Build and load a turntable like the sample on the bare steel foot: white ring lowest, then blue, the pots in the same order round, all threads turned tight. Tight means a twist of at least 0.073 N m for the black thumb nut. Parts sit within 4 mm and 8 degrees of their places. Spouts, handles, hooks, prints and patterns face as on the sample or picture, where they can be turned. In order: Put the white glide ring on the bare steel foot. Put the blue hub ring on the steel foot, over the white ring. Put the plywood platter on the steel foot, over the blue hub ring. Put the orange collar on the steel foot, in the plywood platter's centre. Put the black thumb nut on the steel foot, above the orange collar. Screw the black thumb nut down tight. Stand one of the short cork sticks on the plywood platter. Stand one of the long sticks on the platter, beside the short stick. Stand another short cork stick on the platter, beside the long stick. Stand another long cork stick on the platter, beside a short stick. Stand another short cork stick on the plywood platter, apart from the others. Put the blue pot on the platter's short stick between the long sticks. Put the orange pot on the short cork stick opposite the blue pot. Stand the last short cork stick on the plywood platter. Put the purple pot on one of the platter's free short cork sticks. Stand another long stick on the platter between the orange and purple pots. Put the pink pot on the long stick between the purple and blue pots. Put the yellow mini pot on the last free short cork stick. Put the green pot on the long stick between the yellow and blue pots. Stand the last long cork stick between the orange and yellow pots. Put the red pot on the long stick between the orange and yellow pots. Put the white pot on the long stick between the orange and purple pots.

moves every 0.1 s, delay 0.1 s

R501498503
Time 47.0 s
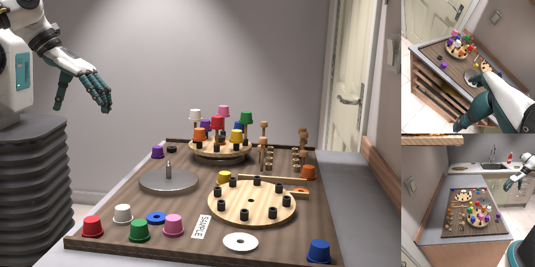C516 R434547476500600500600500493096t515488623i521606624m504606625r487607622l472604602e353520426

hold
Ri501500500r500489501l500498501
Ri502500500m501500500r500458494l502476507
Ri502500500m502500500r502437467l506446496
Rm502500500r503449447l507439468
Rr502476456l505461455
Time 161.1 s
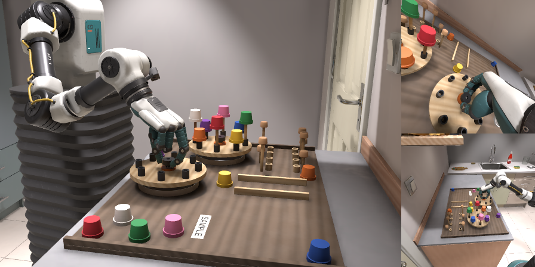C516 R484572455501600501579500438022t515529624i524566625m507565625r490541557l478540552e406558511

R500498501500549501500
R500498501500549501500
R500498501500551501500r500501499l500501499
R500498501500551501500
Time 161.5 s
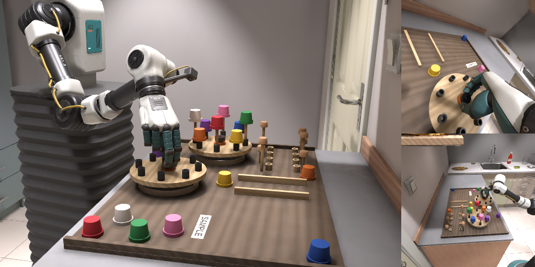C516 R484572455502600500516500401022t516528624i524565625m507565625r490542556l478541551e422559522

R500498501500551501500
R500498501500550501500t501511497i499496499m499496499r499501500
R500498501500547501500i499497499
R499498501501542501500
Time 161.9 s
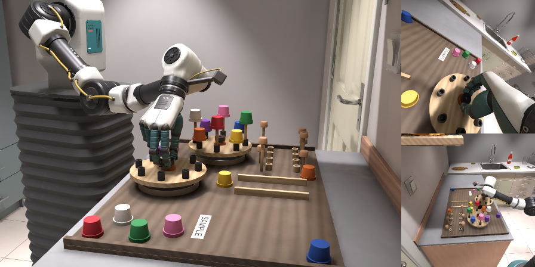C516 R485572455502600499445500416022t515528624i523565625m506565625r490543556l478542551e437547525

R499498502501535501500t501507498i500498499m500498499
R499498502500524501500t501501500i501500500m501500500
R498498502500514501500t501498500i500502500m501502500
R498497502501507501500t501496500i500504500m500504500
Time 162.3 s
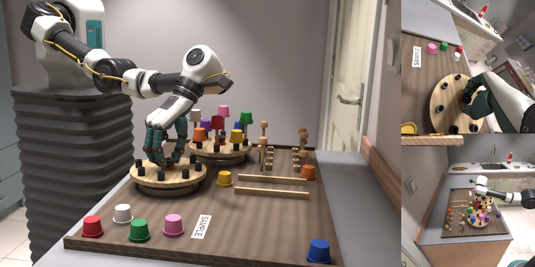C516 R484572455500600499418500443024t514526624i524565625m506566625r489543556l478542551e445533523

R499498502501502500500i500504500
Ri500502500
Ri500501500m500501500r501498503l501498503
Rm500501500r500499504l500499503
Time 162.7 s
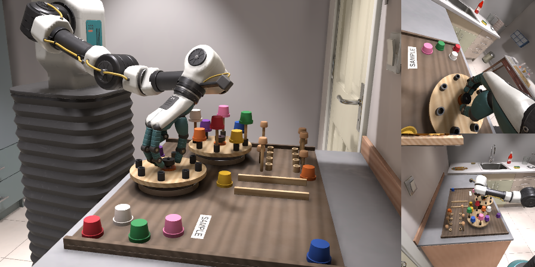C516 R484572455500600499417500444030t515524624i524569625m506569625r490543557l478542551e445532523

Rr500499505l501497504
Ri500501500l501499505
R499498502r500498504l500500503
Rr500498504l500500503
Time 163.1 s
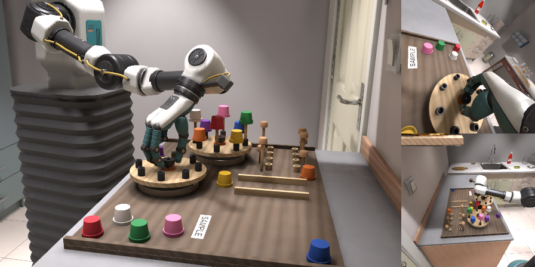C516 R484572455500600500417500444031t515524624i524570625m506570625r490541562l478540557e445532523

hold
Rr500500502l501499502
hold
R499498502500494500500
R499498502500487500500r500500501
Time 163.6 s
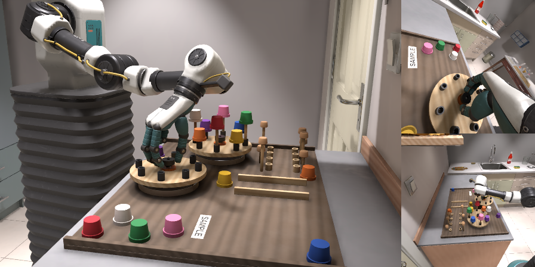C516 R484572455500600500418500443032t515524624i524570625m506570625r490540565l479539559e445534523

R499498502500477500500
R499497501500466500500
R499498501500458500500
R499498501500454500500
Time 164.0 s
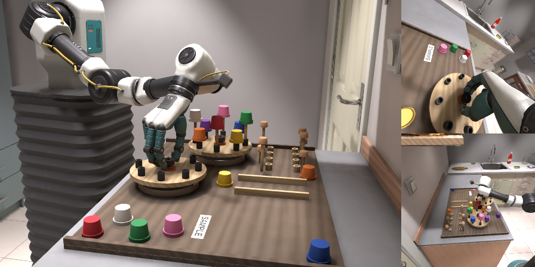C516 R484572455500600500447500415032t515524624i524570625m506570625r490540566l479539559e436549525

R499498502500451500500
R499498501499451499500
R499498501500452499500
R499498501500451500500
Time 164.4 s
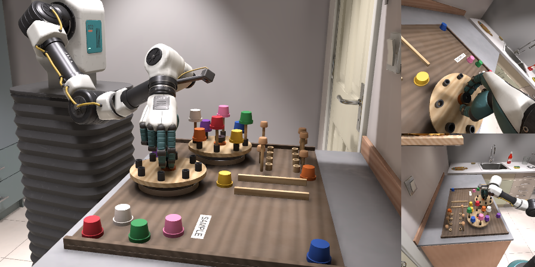C516 R484572455501600500517500401032t515524624i524570625m506570625r490540566l479539559e420560521

R500498501500451500500
R500498502500451500500
R500497502501451499500
R500498501501451499500
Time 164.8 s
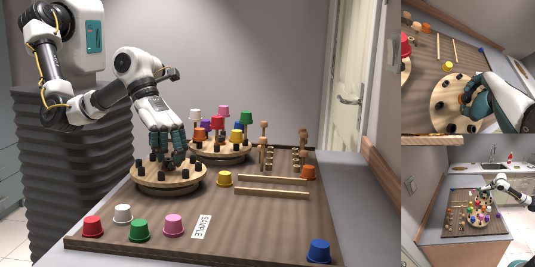C516 R484572455499600500579500439032t515524624i524570625m506570625r490540566l479539559e405557510

R499498500501452499500
R499497501501452500500
R499497501501453500500
R500497500501454499500t500501500m500499500
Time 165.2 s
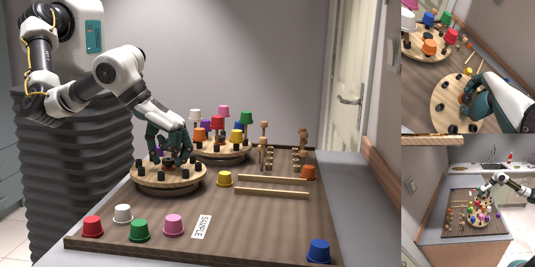C516 R484572455499600500600501508032t515524624i524570625m506570625r490540566l479539559e407547501

R500497500500458499500t500505500i500497500m500495500
R500497502500465499500
R499498503500473500500t500504500i500497500m500496500
R499497502499481500500t500499500i500497501
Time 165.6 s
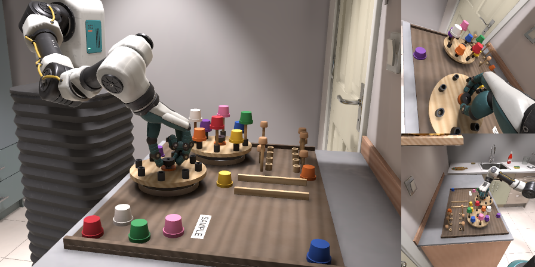C516 R485572455500600501579499561025t515527624i524567625m506566625r490540566l479539559e422532500

R499497502499491500500t500502499i500501500
R499498502500502500500t500506499i500500499m500498499r500500498l500501498
R498498502500512500500i500500499m500498499r500500497l501500497
R498498502499522500500i500499500m500497499l501500497
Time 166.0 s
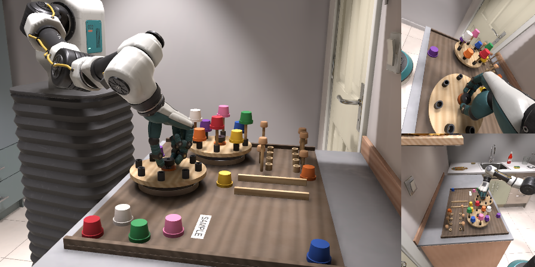C516 R485572455500600501574500567024t515527624i524567625m506565625r490540565l479539558e422532500

R499498502499529500500r500500497l501500498
R499498502500537500500r500500497l500501498
R499498502500544500500t501504499
R499498503500548500500r500501498
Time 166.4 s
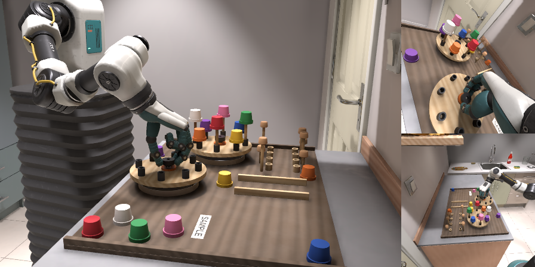C516 R484572455499600500597501524023t515528624i524566625m506565625r490540561l479540555e406547501

R500499502500549500500
R500499502500550499500m500496499r500502499
R500498502500550500500t501504499i500499500
R500498502500550500500t501505499
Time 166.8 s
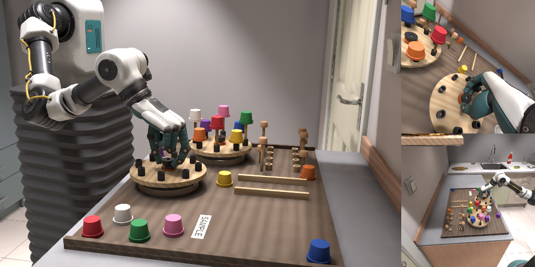C516 R484572455501600500588500453023t515528624i524566625m506565626r490541560l479540555e405558510

R500498502500550500500i500498500l500500499
R500499502500550501500m500495498r500500499
R500499502500551502500
R500499502500551502500
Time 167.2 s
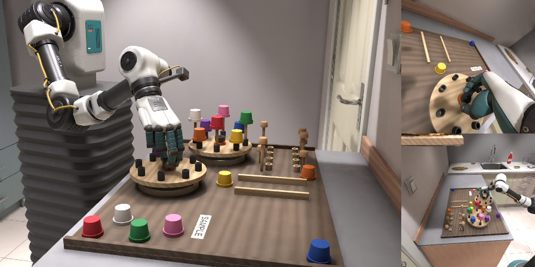C516 R484572455502600501532500405022t515528624i524566625m506565625r490542559l478540554e420560522

R500498502500550501500
R500498502500550501500
R499499502500549501500
R499498502500545501500
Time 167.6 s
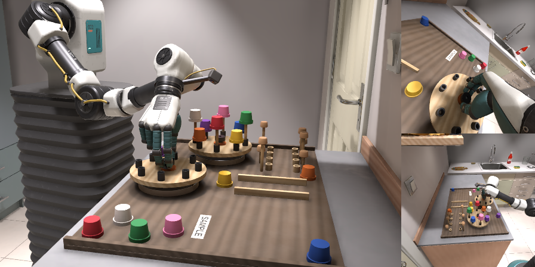C516 R484572455502600500459500409022t515528624i524566625m506564625r490541559l478540554e436548525

R500498502500538501500t501505499m500498499
R499498502500528501500t500502500i499500500m500499500
R499498502500518500500t500499500i500501500m500501500
R499498502500509500500t500497500i500503500m500503500
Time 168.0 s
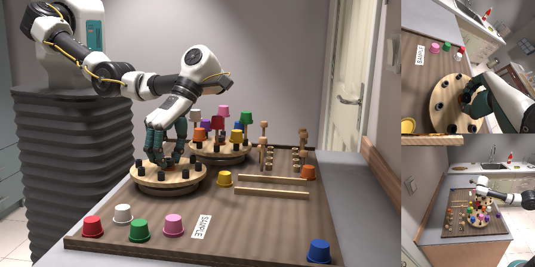C516 R484572455500600499419500441023t516527624i524566625m506565625r490541559l478540554e445533523

Rt500496500i500504500m500504500
Rt500497500i500503500m500503500
Rm500502500r500500502l500500502
Rr500500503l500499504
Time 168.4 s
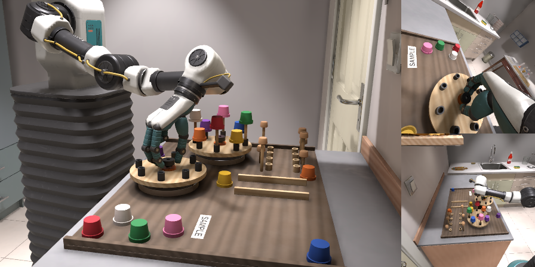C516 R484572455500600499417500445030t515524624i524570625m506569625r490541559l478540554e446532523

Rm500501500r500500504
Rl501499503
Rr500500502
Rr500500502l501500502
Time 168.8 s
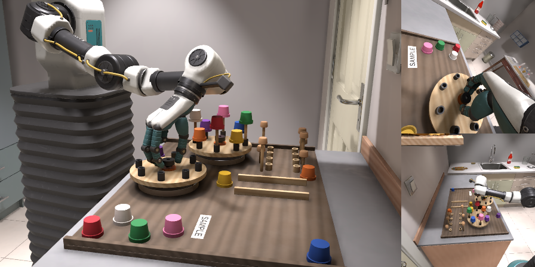C516 R484572455500600499417500444031t515524624i524570625m506570625r490541564l479539559e445532523

hold
R499498501r500499501
Rr500499501
hold
R498498501
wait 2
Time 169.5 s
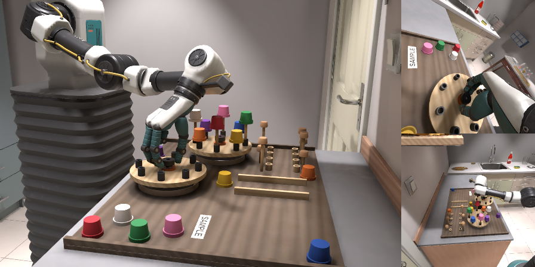C516 R484572455500600499417500444031t515524624i524570625m506570625r490540566l479539560e445532523

R499497501500493500500
R499496501501484500500
R499497502500473500500
R499498502500464500500
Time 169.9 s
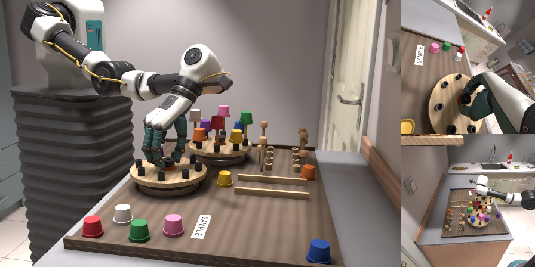C516 R484572455500600500432500427031t515524624i524570625m506570625r490540566l479539560e441541524

R499499502500458500500
R499498501500454500500
R499498501500452500500
R500497501500450500500
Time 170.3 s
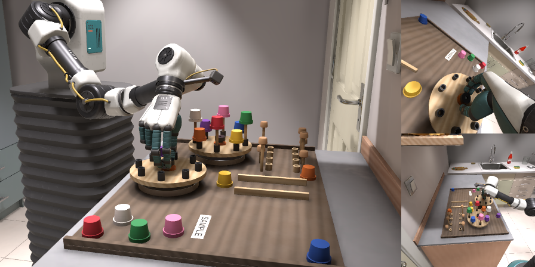C516 R484572455500600501493500400031t515524624i524570625m506570625r490540566l479539560e427556524

R500498501500451499500
R499498501500451499500
R499498502500451500500
R500497502500451500500
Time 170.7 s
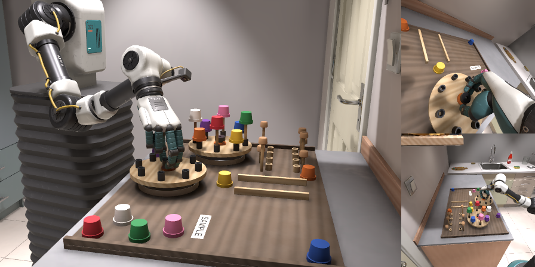C516 R484572455499600500563500422031t515524624i524570625m506570625r490540566l479539560e411560515

R500498501501451499500
R500498501501451499500
R499498501501451499500
R499497501501452500500
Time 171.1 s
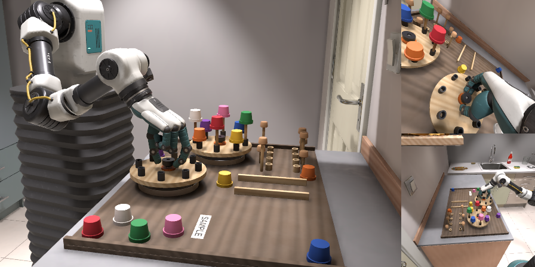C516 R484572455499600500599501486031t515524624i524570625m506570625r490540566l479539560e403552504

R500497500501454500500
R500497500501455499500t500504500i500497500m500497500
R499497501500460499500t500505500i500496500m500495500
R499497502500466500500i500496500m500495500
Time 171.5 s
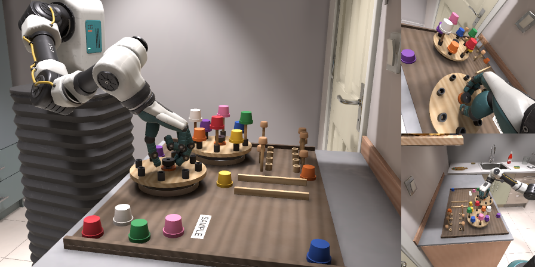C516 R484572454500600500587500549026t516526624i524568625m506567625r490540566l479539560e415539500

R499498503500474500500i500499500m500499500
R499497503500483500500t500505499i500498500m500498499r500500498l500500498
R498497502499494500500i500498499m500499499r500500497l500500497
R498498502499504500500t500506498i500497499m500497499
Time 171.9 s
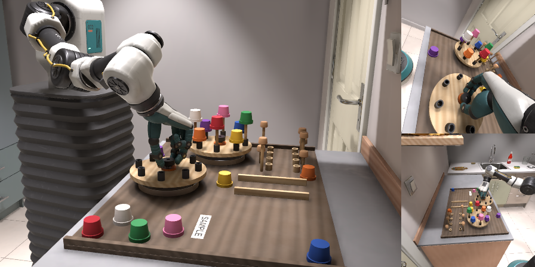C516 R484572455500600500571500571023t516528624i524566625m506566625r490540564l479539558e424529500

R498498502500515500500r500500497l501500497
R499498502500524500500r500500497
R499498502500531500500l500501498
R499497502500537500500t501505499r499501498
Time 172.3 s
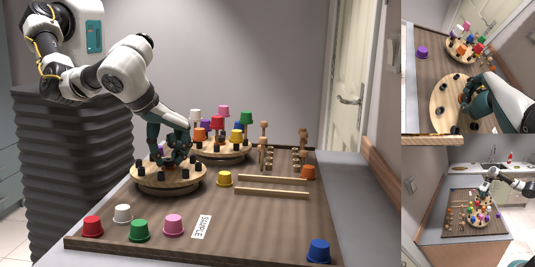C516 R484572455500600500590500544022t515529624i524566625m506566625r491540560l479539555e413541500

R499498502500543500500
R499498502500547500500l500501499
R499498502500549500500
R500498502500550500500
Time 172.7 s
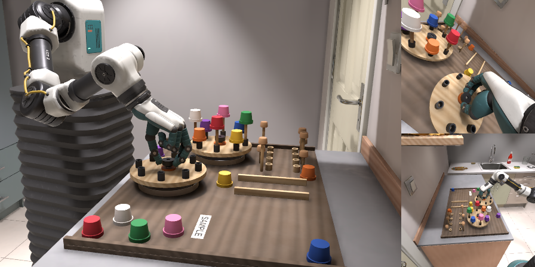C516 R484572455500600500597500477022t515529624i524566625m506566625r490541559l478541554e402553504

R500498502500550500500
R500498501500550500500
R500498501499551501500
R500498501499550501500
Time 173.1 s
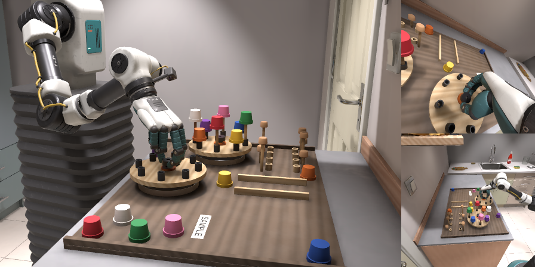C516 R484572455501600500555500416022t515528624i524566625m506565625r490541559l478541554e412560517

R500498501500549501500
R499498501500544501500t503506499i499498500
R499498501500538501500
R499498501500527501500
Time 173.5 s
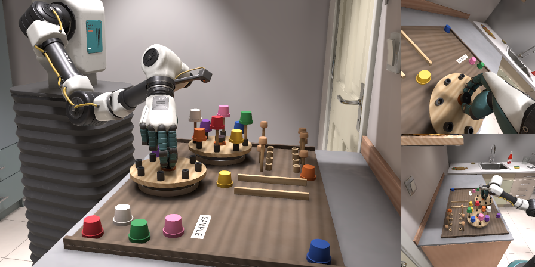C516 R484572455500600500492500400022t512528624i524565625m506565625r490541559l478541554e427556524

R500498501500517500500
R499498501500509500500
hold
hold
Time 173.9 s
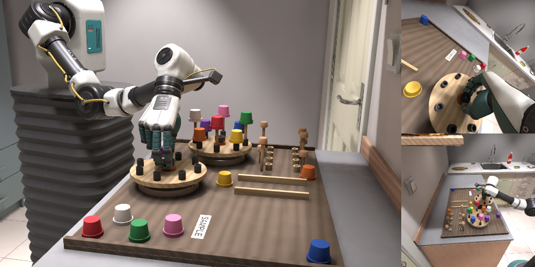C516 R484572455500600500476500403022t512529624i524566625m506565625r490541559l478541554e431554525

R500498502500503500500t508509499i499495499m500497499
R500498502500506500500t509519494i498489497m499491497
R500498502500510500500t510531487i497483494m499486494r500501499
R499498502500514500500t510534485i497481493m499484493r500501498l500501498
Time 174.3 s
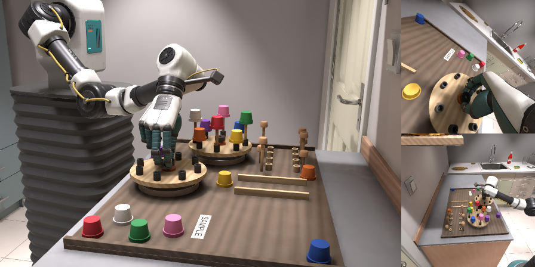C516 R484572455501600500468500405019t513531624i524565625m506564625r490541559l478541554e433552525

R499498501500516501500t510534484i496480492m499483492
R499497501500515501500r500501498
R499497501500512500500i496480493l500500499
R499497502499509499500m501484493r500501499
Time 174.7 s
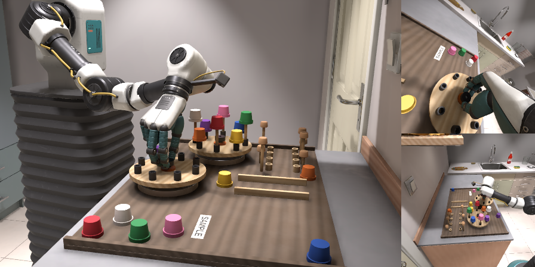C516 R484572455500600500448500414018t514531624i524566625m504563624r490542557l478542552e437547525

R499497502499506500500
hold
hold
R500498501501507500500
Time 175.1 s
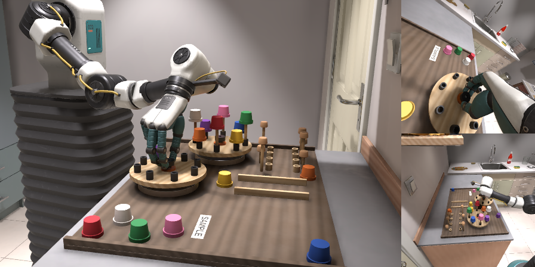C516 R484572455500600499444499417019t515531624i525566626m507564625r490543556l478541551e438546525

R500498501501513500500
R499498502500514500500
R499498502500512500500
R499498502500507500500
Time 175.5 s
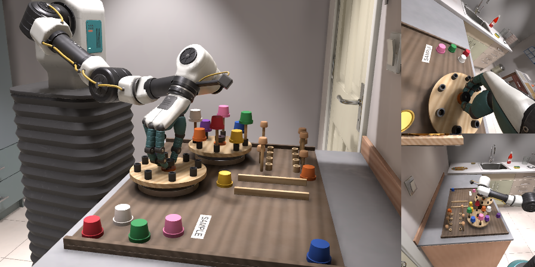C516 R484572455500600500430500429019t514531624i525565625m507564625r490543556l478541551e442540524

Rt510534484i496479492r500500499
hold
hold
R499498501500506500500
R499498501500512500500
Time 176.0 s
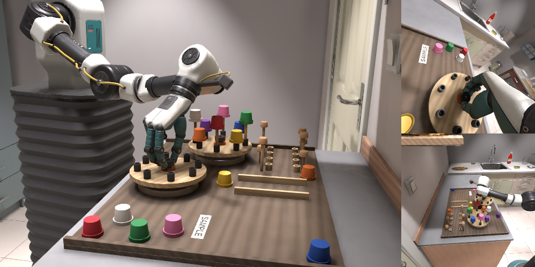C516 R484572455500600500428500431019t514531624i525565625m507564625r490543556l478541551e443538524

R499498502500514500500
R499498502500512500500
R499498502500507500500
Rt511534484
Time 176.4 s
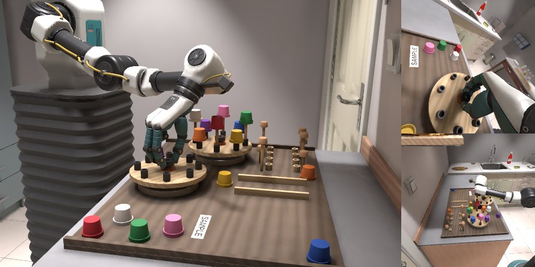C516 R484572455499600500417500444019t515531624i525565625m507564625r490543556l478541551e446531523

hold
hold
R499498501500500499500t505518494i497489497m499492497
R499498501500499499500t499500500i500499500m500500501
Rt500498500i500502500m500502500
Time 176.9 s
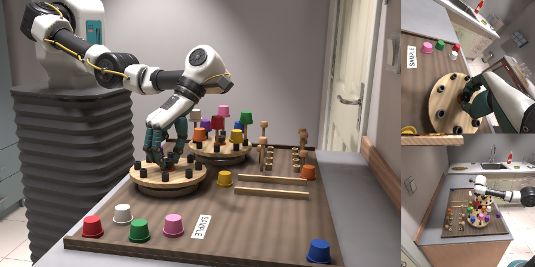C516 R484572455500600500417500444020t515530624i525566626m506564625r490543556l478541551e445532523

Rt501497500i500504500m501504500
R499498502t501494500i500506500m500506500r500499502l500500501
Rt501494500i499506500m500506500r500497503l500500503
Rt500496500i499501500m499503500r500498506l501499503
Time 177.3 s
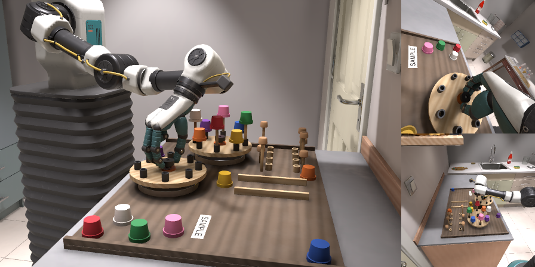C516 R484572455500600500417500444030t515525624i525571626m507569626r490542557l478541552e445532523

Rt500499500r500499504l501498506
Rt500501500m500499500
Ri500499500r500501504l500500503
R499498501499499500500l500500502
